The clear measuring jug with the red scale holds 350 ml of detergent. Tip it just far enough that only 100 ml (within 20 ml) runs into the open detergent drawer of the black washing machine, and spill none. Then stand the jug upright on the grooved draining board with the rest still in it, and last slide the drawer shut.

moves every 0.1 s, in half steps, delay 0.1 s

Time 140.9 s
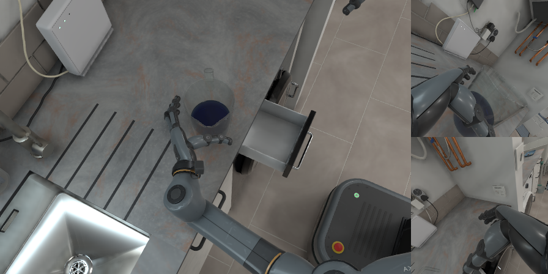C566 R565658404417553486498523597096t517487622i529606624m506607625r482607621e681598416 L487703349562526574576500435096t517537607i532370606m506370608r480371605e546670251

hold
L500498500
hold
hold
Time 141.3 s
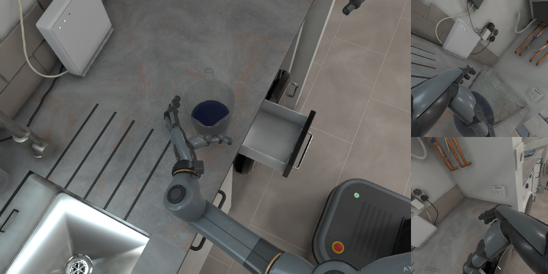C566 R565658404417553486498523597096t517487622i529606624m506607625r482607621e681598416 L487703349562526574576500435096t517536607i532370606m506369608r480369604e546670251

hold
L499500494500490500500
L498500488500480500500
L499498482500472500500
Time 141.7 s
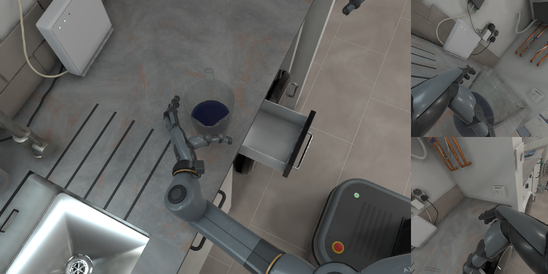C566 R565658404417553486498523597096t517487622i529606624m506607625r482607621e681598416 L487703349558526577580500440096t517536607i532370606m506369608r480369604e548671246

L501496480500468500500
L503498481500466500500
L506498487500464500500
L509498491502464500500
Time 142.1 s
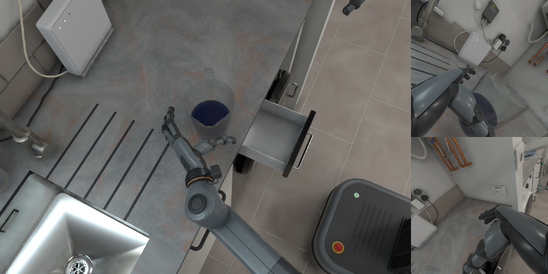C566 R565658404417553486498523597096t517487622i529606624m506607625r482607621e681598416 L486703345538526589592500461096t517536607i532370606m506369608r480369604e555674233

L513500492502466500500
L513500494500466500500
L513500494500464500500
L514500496502464500500
